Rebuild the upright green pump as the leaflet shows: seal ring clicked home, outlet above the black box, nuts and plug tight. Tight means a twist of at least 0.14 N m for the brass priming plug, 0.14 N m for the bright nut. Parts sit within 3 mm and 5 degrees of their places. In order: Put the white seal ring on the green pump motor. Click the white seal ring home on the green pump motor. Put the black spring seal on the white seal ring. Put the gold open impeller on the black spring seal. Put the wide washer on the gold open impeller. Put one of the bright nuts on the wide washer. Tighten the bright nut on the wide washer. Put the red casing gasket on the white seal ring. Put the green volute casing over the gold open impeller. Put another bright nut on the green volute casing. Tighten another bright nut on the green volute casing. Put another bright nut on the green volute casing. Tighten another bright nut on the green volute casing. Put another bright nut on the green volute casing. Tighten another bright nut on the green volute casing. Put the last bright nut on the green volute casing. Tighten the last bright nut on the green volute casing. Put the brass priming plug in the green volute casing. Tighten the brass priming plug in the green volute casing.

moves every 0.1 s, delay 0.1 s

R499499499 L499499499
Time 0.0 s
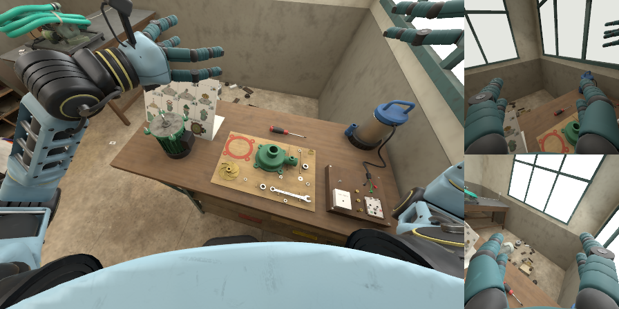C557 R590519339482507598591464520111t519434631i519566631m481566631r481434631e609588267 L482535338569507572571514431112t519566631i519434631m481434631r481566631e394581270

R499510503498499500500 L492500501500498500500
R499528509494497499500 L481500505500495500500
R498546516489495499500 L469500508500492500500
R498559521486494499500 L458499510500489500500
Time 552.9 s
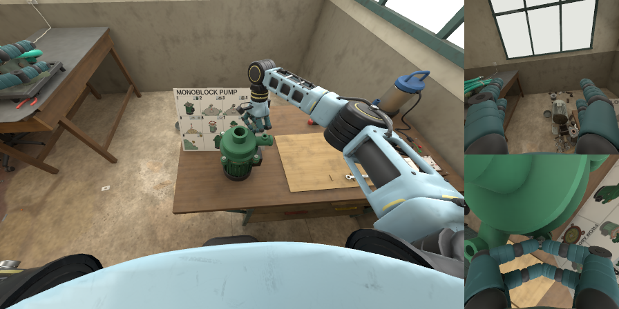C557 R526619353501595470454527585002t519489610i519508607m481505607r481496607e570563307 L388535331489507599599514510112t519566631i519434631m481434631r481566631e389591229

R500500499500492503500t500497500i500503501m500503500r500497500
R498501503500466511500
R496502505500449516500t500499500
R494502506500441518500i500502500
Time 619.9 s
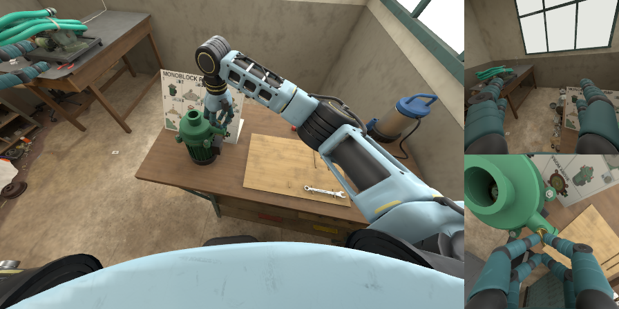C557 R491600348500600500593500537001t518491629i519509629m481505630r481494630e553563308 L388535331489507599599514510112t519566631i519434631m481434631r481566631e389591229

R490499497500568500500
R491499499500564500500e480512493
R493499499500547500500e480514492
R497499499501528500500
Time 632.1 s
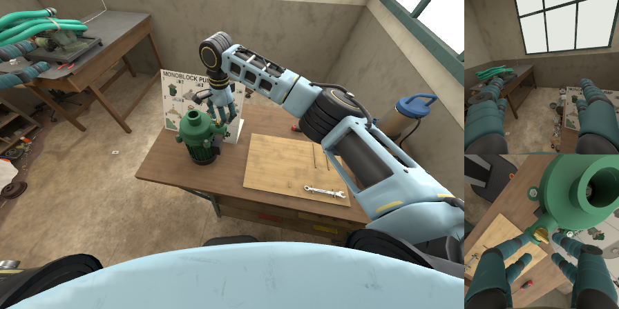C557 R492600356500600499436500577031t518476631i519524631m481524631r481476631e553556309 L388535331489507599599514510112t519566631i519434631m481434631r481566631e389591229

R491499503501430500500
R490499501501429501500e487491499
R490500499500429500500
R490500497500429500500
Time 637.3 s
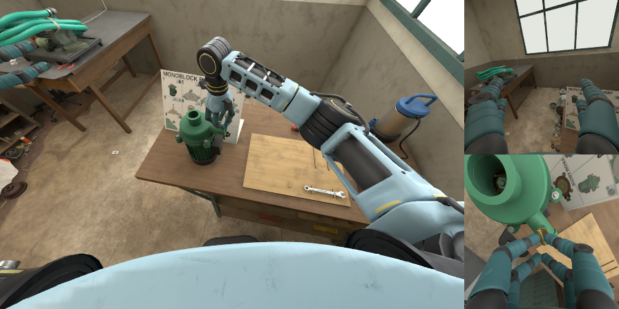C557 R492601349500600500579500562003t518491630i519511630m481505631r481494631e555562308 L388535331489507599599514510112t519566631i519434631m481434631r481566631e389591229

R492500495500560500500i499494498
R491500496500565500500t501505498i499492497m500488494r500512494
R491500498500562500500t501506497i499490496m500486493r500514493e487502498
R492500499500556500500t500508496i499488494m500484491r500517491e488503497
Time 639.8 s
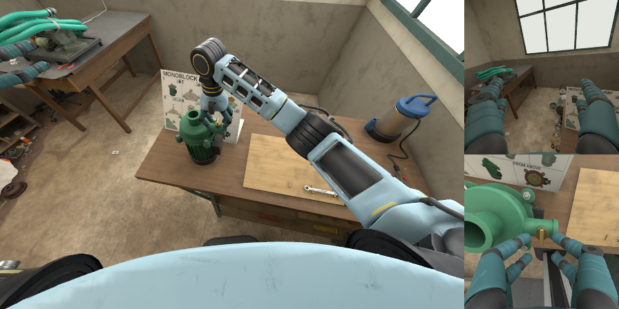C557 R489601348500600500600500508031t518476631i519523631m481524631r481476631e551567307 L388535331489507599599514510112t519566631i519434631m481434631r481566631e389591229

R512500504499431500500
R510500506499430501500
R509499507500430501500
R507499508500430501500
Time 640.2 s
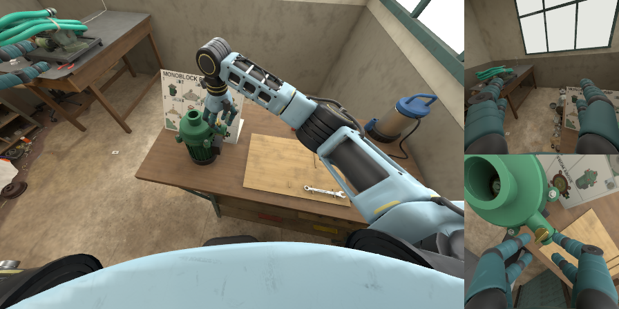C557 R492601349500600500574500568031t518476631i519523631m481524631r481476631e554564308 L388535331489507599599514510112t519566631i519434631m481434631r481566631e389591229

R505499509500430500500
R503499510500430500500
R500499510500430500500e494488501
R499499510500430500500e493487501
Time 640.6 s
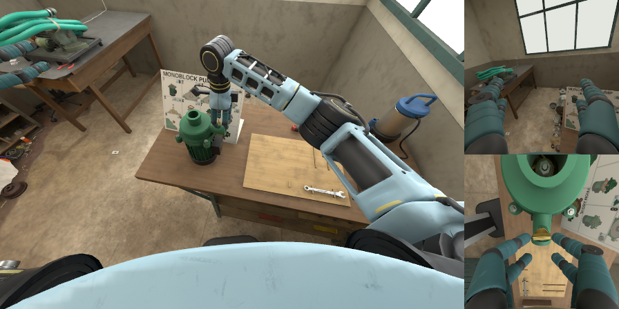C557 R493601352500600500506500600031t518476631i519523631m481524631r481476631e554561308 L388535331489507599599514510112t519566631i519434631m481434631r481566631e389591229

R497499509500430500500e490486501
R495499508500430500500
R493499507500430501500
R492499505500430501500
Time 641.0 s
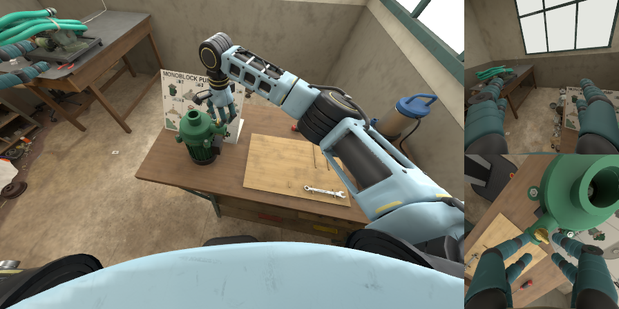C557 R492601356500600499436501577031t518476631i519523631m481524631r481476631e552557309 L388535331489507599599514510112t519566631i519434631m481434631r481566631e389591229

R492499503501438501500t500504501i500496501m500494500r500505500
R495500501501458500500
Rt500505500i500496500r500505500
R500499499500491500500t500506500i500494500m500494500r500505500
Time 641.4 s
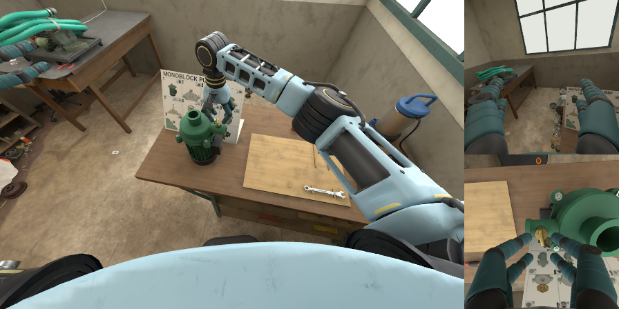C557 R490601357500600500401500517024t518480631i519521631m481519631r481480631e548555308 L388535331489507599599514510112t519566631i519434631m481434631r481566631e389591229

Rt500506500i500494500m500494500r500505500
Rt500505500i500495500m500494500r500505500
Rt500506500i500495500m500494500r500505500
Rt500506500i500494500m500494500r500505500
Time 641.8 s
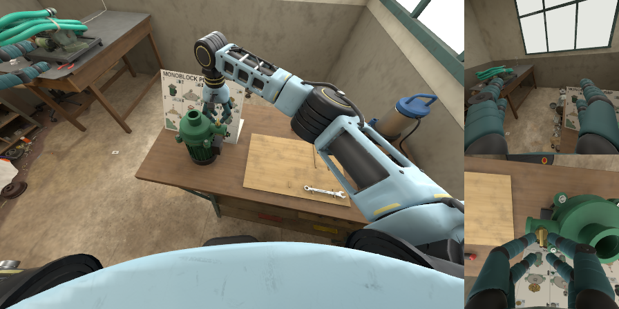C557 R489601357500600499401500512012t518486631i519515631m481513631r481485631e548555308 L388535331489507599599514510112t519566631i519434631m481434631r481566631e389591229

R502500498501506500500t500506500m500494500r500505500
R505500498501523500500t500506500i500494500m500494500r500505500
R508500497500541500500t500500499i500494500m500495500r500505500
R509500495500553500500i500499500r500505500e509504501
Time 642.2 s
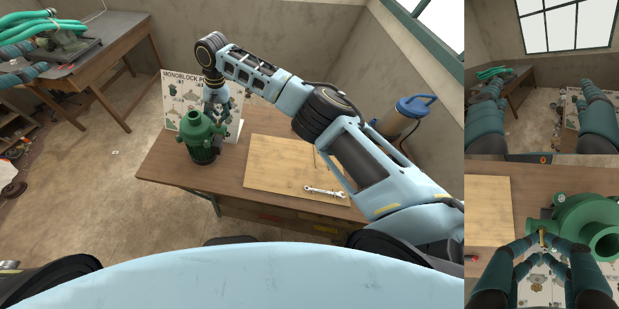C557 R490601357500600500403500524002t518491632i519510632m481507631r481491631e549556309 L388535331489507599599514510112t519566631i519434631m481434631r481566631e389591229

R509500494500559500500t500506498i500495497m500496498r500503498e510504501
R509500492500560500500t500512496i500487493m500488493r500511494
R508500491500561500500t500517492i500478488m500480488r500519489
R506500490500561500500t500518491i500476487m500479487r500521488
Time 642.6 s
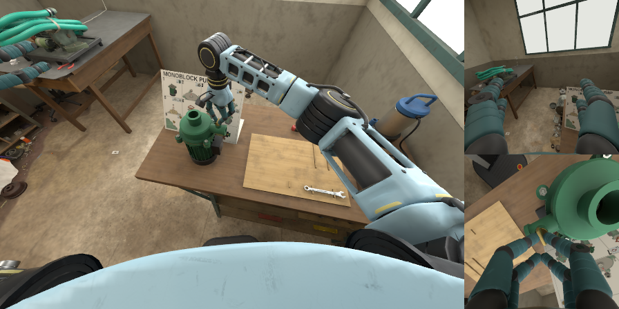C557 R492601356500600500429500571002t518491632i519510632m481505631r481493631e552557309 L388535331489507599599514510112t519566631i519434631m481434631r481566631e389591229

R504499490500562500500
R503499490500562500500t501516493i500476487
R502499490500559500500e504506499
R501499491500551501500
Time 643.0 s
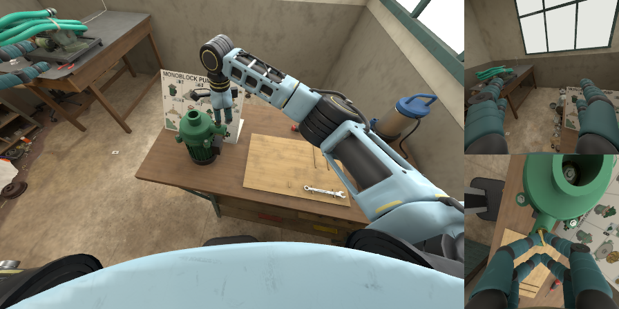C557 R493601353500600500488500599001t518493631i519509631m481504630r481493630e554560309 L388535331489507599599514510112t519566631i519434631m481434631r481566631e389591229

R500499492500543500500
R499499494500537500500
R499499494500535500500
R499499494500535500500
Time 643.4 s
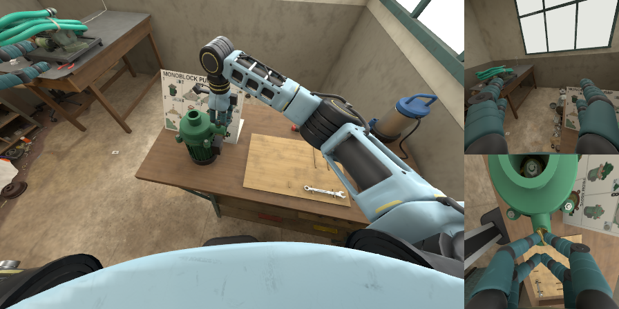C557 R493601351500600500539500592001t518492632i519510632m481504630r481493630e555562308 L388535331489507599599514510112t519566631i519434631m481434631r481566631e389591229

R498499494500535500500
R498500495500534500500
R498500495500534500500
R498500495500534500500e496502499
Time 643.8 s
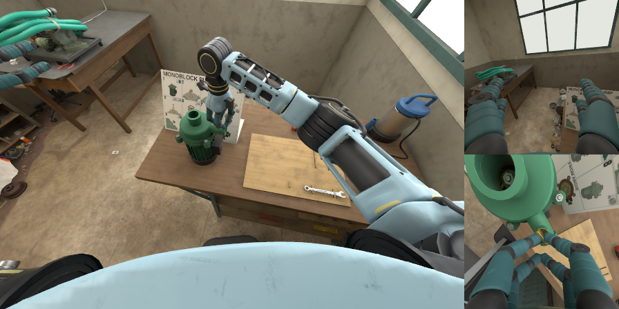C557 R492601349500600500573500569002t517492632i519510632m481504630r481493630e554564308 L388535331489507599599514510112t519566631i519434631m481434631r481566631e389591229

R498500495500531500500e498498500
R499500496500521500500
hold
R502500497500505500500t504517491i499474486
